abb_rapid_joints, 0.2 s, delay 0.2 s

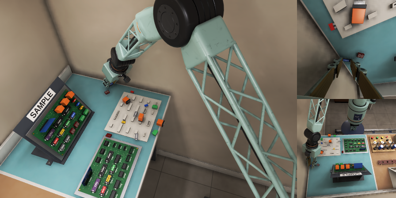R joints 35 48 93 13 10 163, 867 -574 30, 43 -26 -87, 51 86 0, 36. Torso joints 28. Camera 388 162 907, 20 -60 -77, -95 -31 -1
MoveAbsJ [35.2,48.0,92.6,13.3,9.7,163.1], vmax, fine, tool0;
g_MoveTo 35.7;
Set_torso [27.6];

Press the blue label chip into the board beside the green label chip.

MoveAbsJ [35.1,47.4,92.2,14.6,10.9,161.1], vmax, fine, tool0;
g_MoveTo 33.1;
